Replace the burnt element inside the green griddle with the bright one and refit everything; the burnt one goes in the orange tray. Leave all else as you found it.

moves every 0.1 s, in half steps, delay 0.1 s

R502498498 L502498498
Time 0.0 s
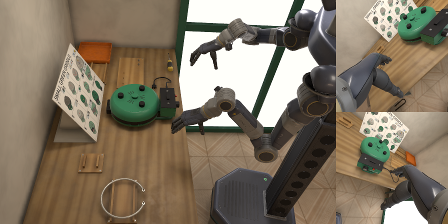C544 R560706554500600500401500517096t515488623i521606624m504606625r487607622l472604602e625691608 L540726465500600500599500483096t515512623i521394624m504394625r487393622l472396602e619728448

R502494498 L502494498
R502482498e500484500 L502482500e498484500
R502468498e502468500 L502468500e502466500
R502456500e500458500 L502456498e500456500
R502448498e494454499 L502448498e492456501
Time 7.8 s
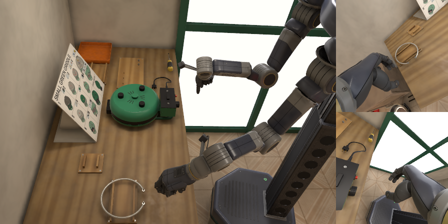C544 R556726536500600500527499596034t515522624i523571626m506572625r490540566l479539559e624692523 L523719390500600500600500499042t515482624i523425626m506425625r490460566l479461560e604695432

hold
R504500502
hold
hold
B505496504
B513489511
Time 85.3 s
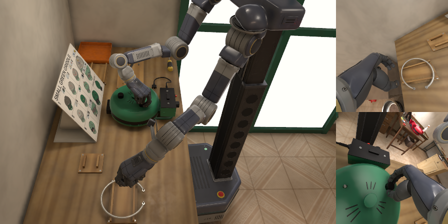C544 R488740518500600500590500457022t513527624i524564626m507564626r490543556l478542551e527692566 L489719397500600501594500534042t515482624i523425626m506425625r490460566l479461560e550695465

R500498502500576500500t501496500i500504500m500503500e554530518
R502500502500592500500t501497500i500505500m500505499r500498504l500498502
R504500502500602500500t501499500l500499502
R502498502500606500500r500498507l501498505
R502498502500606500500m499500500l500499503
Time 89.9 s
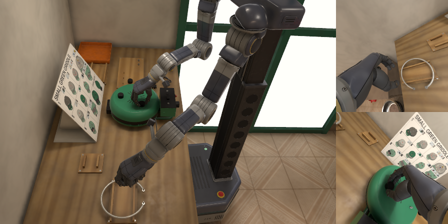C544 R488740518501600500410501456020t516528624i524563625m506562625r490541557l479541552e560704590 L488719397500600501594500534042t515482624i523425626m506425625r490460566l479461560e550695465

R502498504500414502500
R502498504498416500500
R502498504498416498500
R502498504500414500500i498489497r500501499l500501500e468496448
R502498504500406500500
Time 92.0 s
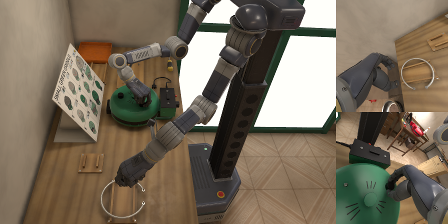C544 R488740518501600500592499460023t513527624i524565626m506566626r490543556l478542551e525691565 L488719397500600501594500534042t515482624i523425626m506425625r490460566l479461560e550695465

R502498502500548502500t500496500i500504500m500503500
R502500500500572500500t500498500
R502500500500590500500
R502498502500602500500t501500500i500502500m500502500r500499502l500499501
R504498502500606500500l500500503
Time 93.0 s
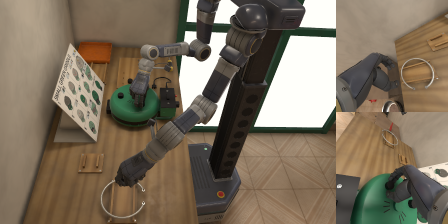C544 R488740519500600500452500412031t514524624i524570626m507570625r490541562l479539557e558704588 L488719397500600501594500534042t515482624i523425626m506425625r490460566l479461560e550695465

R502500500500584500500r500500502l500500502
R502498500500584500500r500500502
R502500500500584500500r500500502
R502500502500590500500r500500502
R500498502500600500500e487496442
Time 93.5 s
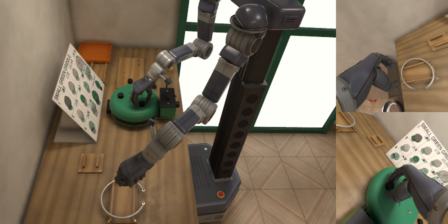C544 R488740518501600500403501475031t515524624i524570626m507570625r490541565l478539559e559704588 L488719397500600500594500534042t515482624i523425626m506425625r490460566l479461560e550695465

R500498502500606500500
R502500500500608500500
R500500504500608500500
R502498504500608500500
R504498502502598498500
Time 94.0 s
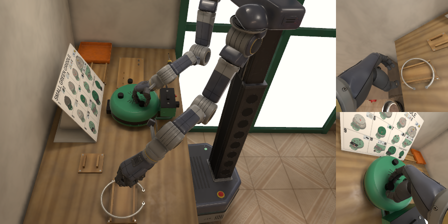C544 R488740518499600499428500570031t515524624i524570626m507570625r490541566l478539559e553699564 L488719397500600500594500534042t515482624i523425626m506425625r490460566l479461560e550695465

R502498502502576498500
R502498504500548500500
R502500504500522500500
hold
R502498502
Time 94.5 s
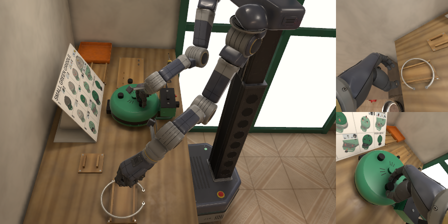C544 R488740518500600501461499592031t515524624i524570626m507570625r490541566l478539559e549693553 L488719397500600500594500534042t515482624i523425626m506425625r490460566l479461560e550695465

hold
Rt500504500i500494499m500496500
hold
R502500502498498500500t500501500i500494500m500496500
Rt500498500i500496500m500496500
R502500504500498500500i500496500m500496500
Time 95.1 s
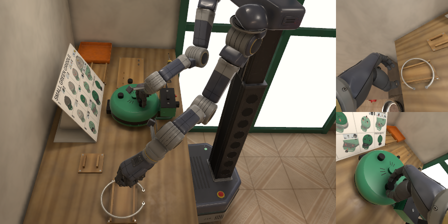C544 R488740518500600500461500592025t514525624i524564625m506565625r490541566l478539559e549693553 L488719397500600501594500534042t515482624i523425626m506425625r490460566l479461560e550695465

R502498502500496500500i499500500m500496500
R502498502500496500500m500495500
R502498500500494500500t501503500i499498500m500499500
R502498500500484500500t501509498i500495498m500497498r500500499l501500499
R502500500500472500500t501510498i500494499r500500497l501500497
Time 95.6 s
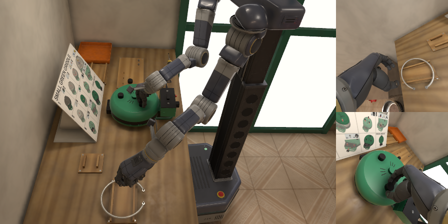C544 R488740518500600500457500591024t515524624i523564626m507562626r490541566l478539559e550694554 L488719397500600500594500534042t515482624i523425626m506425625r490460566l479461560e550695465

R502500502498456500500t501508498
R502498502498436500500t500508498m499496498r500500497l501500497
R502498502500418502500t500510498i499494498m499495498r500500497l501501497
R502498502500404502500
R502498502500398500500t500511498i498493498r500500497l500500498
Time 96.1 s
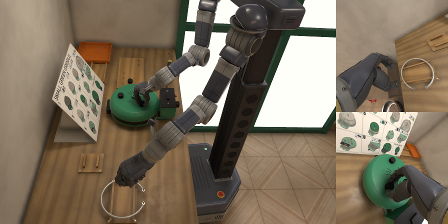C544 R488740518500600500413500550021t515527624i524563626m506562625r490540561l479540555e555702573 L488719397500600501594500534042t515482624i523425626m506425625r490460566l479461560e550695465

R502498502500396500500t500512497i498492497m500494498l500500498
R504498502500400500500t500514496i498491497m500493497r500501497l500500498
R504498502500404500500i499490497l500501498
R502498502498408500500
R502498504498414500500m500492497r500501499l500501499
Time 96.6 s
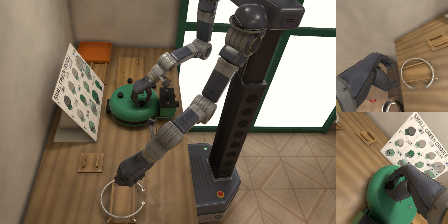C544 R488740518500600501406501466020t515528624i524563626m506562625r490541558l479540552e559704589 L488719397500600501594500534042t515482624i523425626m506425625r490460566l479461560e550695465

R504498504498416500500
R504498504500416500500
R502500504500414498500r499501499l500501500
R502500504500412498500e460494441
R504498504500404498500
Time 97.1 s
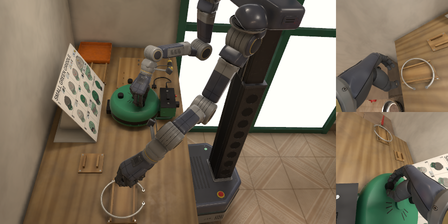C544 R488740518500600501469501405020t515528624i524563626m506562625r490542556l478542551e555704583 L488719397500600500594500534042t515482624i523425626m506425625r490460566l479461560e550695465

R504498504500398498500
R502498504500396498500
R502498504500394498500
R504498504500394498500
R501498506500402498500
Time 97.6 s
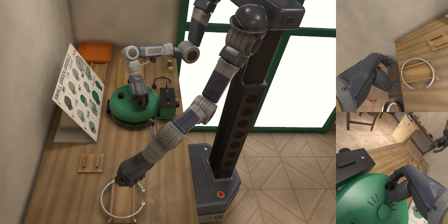C544 R488740518500600500562500422020t514528624i524563626m506562625r490543556l478542551e534696568 L488719397500600500594500534042t515482624i523425626m506425625r490460566l479461560e550695465

R501496506500422500500
R501496506500448500500
R501498506500474500500
hold
hold
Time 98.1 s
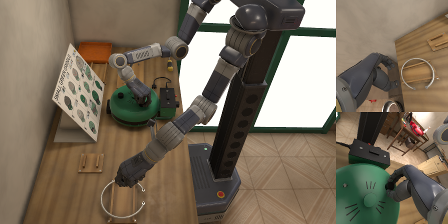C544 R488740518500600500593500464020t514528624i524562625m506562625r490543556l478542551e525691565 L488719397500600501594500534042t515482624i523425626m506425625r490460566l479461560e550695465

R500498504500504500500t502509498i499493498m500495498
R500498504500506500500t501502500i500498500m500499500
R502498504500516500500t500499500i500501500m500501500
R502498504500530502500t500498500i500502500m500502500
R502498504500552502500t501496500i500503500m500503500
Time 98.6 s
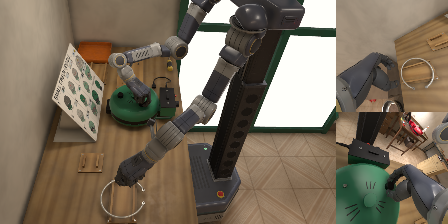C544 R488740518501600500591499459022t513527624i524563626m506564626r490543556l478542551e526691565 L488719397500600501594500534042t515482624i523425626m506425625r490460566l479461560e550695465

R502498502500576500500i500503500e554530516
R502500500500594500500t500499500m500501499
R502500500500602500500t500501500
R502500502500606500500i500502500m500502500r500500501l500500501
R502500504500606500500t501500500i499503499m500503500r500499502l501498503
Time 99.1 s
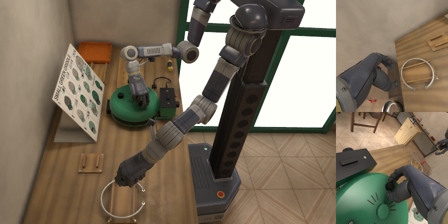C544 R488740518500600500540500408028t514524624i524567626m506567625r490543556l478542551e542700572 L488719397500600501594500534042t515482624i523425626m506425625r490460566l479461560e550695465

R502498504500600500500r500498506l501497504
R502498502500594500500r500499504l500499504
R502500500500590502500l500499503
R502500500498586502500r500500502
R502498500498584500500l501500502
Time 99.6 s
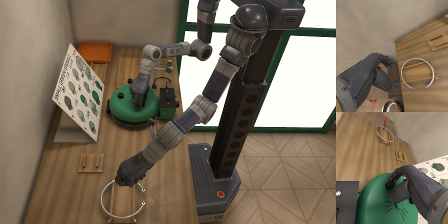C544 R488740519500600501449501414031t514524624i523570625m506570625r490541561l478540556e559704588 L488719397500600501594500534042t515482624i523425626m506425625r490460566l479461560e550695465

R502498500500584500500r500500502l501500502
R502500500500586500500r500500502
R500500502500592500500r500500502l500500502
R500498502500600500500
R500498502500606500500r500499501e484490416
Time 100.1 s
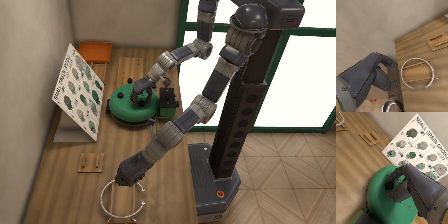C544 R488740518500600500401500488031t515524624i523570625m506570625r490541565l478539559e558704584 L488719397500600500594500534042t515482624i523425626m506425625r490460566l479461560e550695465

R500500502500608500500r500499501
R502500502500608500500
R502498504502608498500
R502498504502594498500
R502498502500572500500
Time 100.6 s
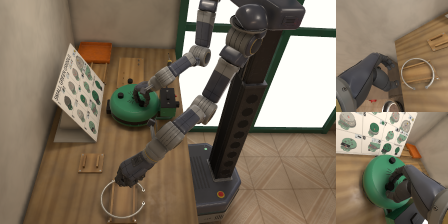C544 R488740518500600500431500572031t515524624i523570625m506570625r490540566l478539560e553698562 L488719397500600500594500534042t515482624i523425626m506425625r490460566l479461560e550695465

R502498502500544500500
hold
hold
hold
Ri500501501m500499500
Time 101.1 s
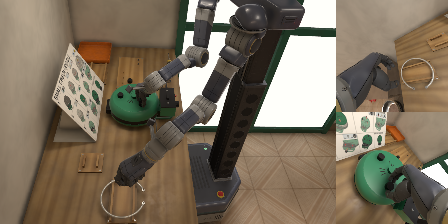C544 R488740518500600500461500592031t515524624i523570625m506570625r490540566l478539560e550693553 L488719397500600500594500534042t515482624i523425626m506425625r490460566l479461560e550695465

R502500502t500503501i500497501m500495500
Ri500496500
Rt500504500i500494500m500495500
R502500502498498500500t501500500i500494500m500495500
Ri500495500m500495500
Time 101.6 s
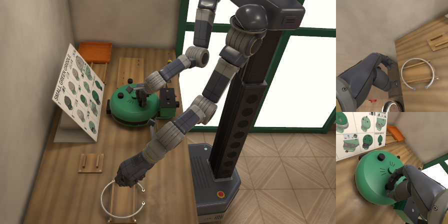C544 R488740518500600500461500592025t514526625i523566626m506565625r490540566l478539560e550693553 L488719397500600501594500534042t515482624i523425626m506425625r490460566l479461560e550695465

R502498502500496500500i500494500m500500499
R502498502500494500500t500506499i500498499m500498499
R502498500500490500500t501513497i499495498m500496498r500501498l501500498
R502498500500476500500t501515496i499495498m500494498r500500497
R502498502500462502500t500513497i499494498r500500497l501500497
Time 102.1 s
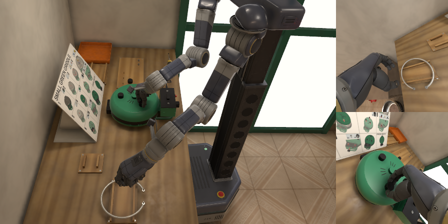C544 R488740518500600500456500590022t515527624i524563626m506563625r490540565l478539559e550694554 L488719397500600500594500534042t515482624i523425626m506425625r490460566l479461560e550695465

R502498504500444502500i499493498r500500497
R502498502500426500500r500500497l501500497
R502498502498410500500t500512497r500500497
R502498502498400500500r500500497l500500498
R502498502500396500500r500501497l500500498
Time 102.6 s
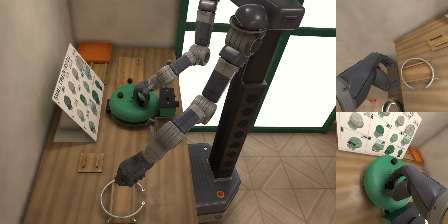C544 R488740518500600500408501539020t515528624i524563626m506563625r490540560l479539555e556703576 L488719397500600501594500534042t515482624i523425626m506425625r490460566l479461560e550695465

R502498502500396500500t500513497i499492498m500493498l500501498
R504498502500402500500t500515496i499491497m499493497r500501498l500501498
R504498502500408500500t501516495i498490497m499492497r500501498
R502500504498412500500l500501499
R502498504498416500500m500491496r500501499l500501499
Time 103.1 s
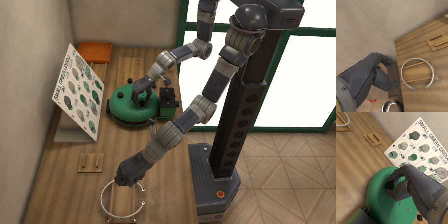C544 R488740518501600501414501449020t515529624i524564626m506563625r490541557l478540552e560705591 L488719397500600501594500534042t515482624i523425626m506425625r490460566l479461560e550695465

R502498504498416500500r499502499l500501499
R502498504500414500500
R502498504500414500500e468494448
R502498504500408498500
R504498504500400498500
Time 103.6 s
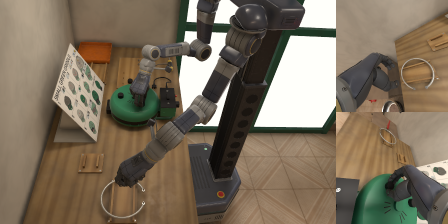C544 R488740518499600501471500404020t516529624i523564626m506563625r490543556l478542551e556704584 L488719397500600500594500534042t515482624i523425626m506425625r490460566l479461560e550695465

R502498504500396498500
R502498504500394498500
R504498504500394498500
R504498504500396498500
R501496506500414498500
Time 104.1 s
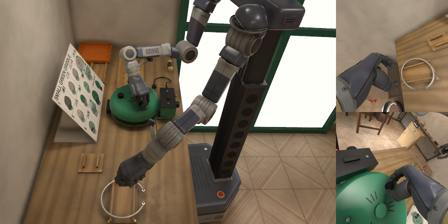C544 R488740518500600500571500430020t515528624i523563626m506563625r490543556l478542551e531695567 L488719397500600500594500534042t515482624i523425626m506425625r490460566l479461560e550695465

R501496506500436500500
R502496504500464500500
R501496506500488500500
hold
R502498504
